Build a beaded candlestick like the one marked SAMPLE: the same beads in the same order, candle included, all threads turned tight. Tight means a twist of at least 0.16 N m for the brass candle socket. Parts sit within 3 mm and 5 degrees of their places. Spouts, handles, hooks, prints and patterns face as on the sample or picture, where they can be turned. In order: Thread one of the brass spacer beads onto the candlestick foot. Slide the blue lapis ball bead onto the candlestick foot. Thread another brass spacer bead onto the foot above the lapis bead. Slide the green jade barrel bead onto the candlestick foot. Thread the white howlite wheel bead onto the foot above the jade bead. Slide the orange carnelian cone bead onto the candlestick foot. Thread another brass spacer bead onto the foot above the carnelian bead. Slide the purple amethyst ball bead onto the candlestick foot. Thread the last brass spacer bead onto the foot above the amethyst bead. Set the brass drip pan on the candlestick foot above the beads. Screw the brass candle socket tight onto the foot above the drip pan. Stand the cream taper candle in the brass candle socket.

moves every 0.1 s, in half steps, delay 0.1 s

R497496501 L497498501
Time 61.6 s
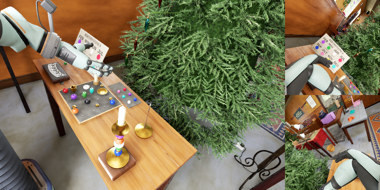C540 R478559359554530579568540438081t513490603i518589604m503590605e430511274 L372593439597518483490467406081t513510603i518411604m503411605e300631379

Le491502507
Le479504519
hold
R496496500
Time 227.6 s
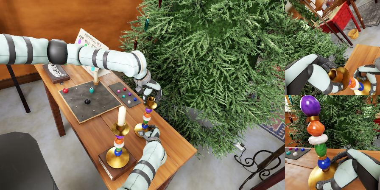C540 R529660375450560562577498564039t519503604i517573606m505537560e497614273 L526611377500600499418499442034t512483604i520437605m505437605e436576387

L501498503502414501500i500505500
Rt493505500i495497499m500500499 L501498503502448501500t500496500i500505500m500505500
Rt494509500i496493500m500500498 L499500502500486500500t500501500i500501500m501500500
Rt494513499i496488499m500500497 L498500504499534502500t501496499i499502499m500502499
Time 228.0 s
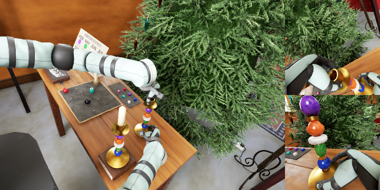C540 R529660375450560562577498564039t520504604i517573606m505537559e497614273 L526611377501600500447500415027t512480605i521441606m505441606e442575380

Rt494513500i496489500 L498500504499572502500t501491498i499504499m500503499
Rt494511500i496491500m500500497 L498500504500594500500t501489497i499506498m500505498
Rt494509500i496493500 L500500504500604500500i499506499
Rt494508500i496494500m500500498 L500500504497610501500t500491498i499507499m500506498
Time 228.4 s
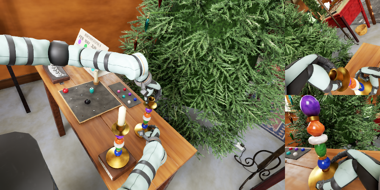C540 R529660375450560562577498564039t520504604i517573606m505537556e497614273 L526611377499600500406499465024t513478604i520441605m505441605e434576389

Rt494507500 L503500503497610501500
Ri496495500 L503500503498610499500
Rt494506500m500500501 L503498503498608499500t500493499i499505499m500504499
Rt493506500 L503498503498600499500t500497500i500501500m500501500
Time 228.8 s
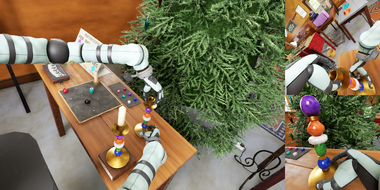C540 R528660375450560562577498564039t520504604i517573606m505537555e497614273 L526611377499600500407499536024t513478604i520442606m505442605e433576390

L504500502498588499500t500500499i500499500m500499500
Ri495496500m500500501 L502500501500552500500t500500499i500498500m500498500
Rm500500501 L500500500500518500500t500501500i500497500m500497500
Rt493505501m500500501 Lt500501500i500497500m500497500
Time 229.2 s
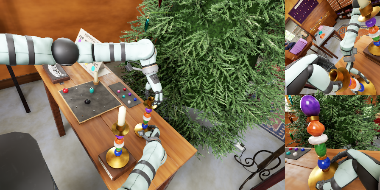C540 R529660375450560562577498564039t520504604i517573606m505537556e497614273 L527611377499600500436500577029t513481604i520440606m505440605e444570380

Rm500500501 Lt500502500i500497500
L501498503502494501500
Rt494510500i496492500 L500498504502462501500m500499500
Rt494515499i496487499m500500499 L498500504500428500500
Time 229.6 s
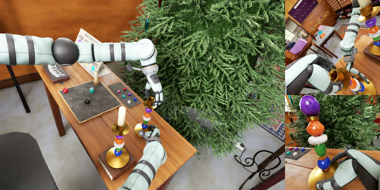C540 R529660375450560562577498564039t520504605i517573606m505537557e497614273 L527611377499600501427499569033t513483604i520437606m505438605e442572383

R494518500t495521498i497481498m500500498 L497500503498406499500t500501500
L497498501498396499500
Rt495519498i497482498m500500498 L498500499498392499500t499502500m500499500
Rt494517499i496484499m500500498 L500500500500392500500
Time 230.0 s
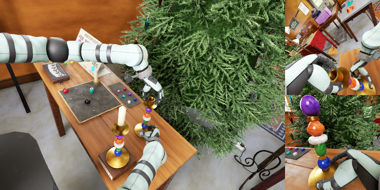C540 R529660375450560562577498564038t520504605i518573606m505537555e498614273 L526611377499600500400499500034t513484604i520437606m505437605e432575391

Rt494515499i496486499 L502498501500390500500
Rt493513499i496488499m500501498 L502498501501390498500t500498500i500504499m500503500
Rt493511500i496490500 L502498501501398498500t500496500i500506499m500505500
Rt493510500i496491500 L499498502500412500500i500505500
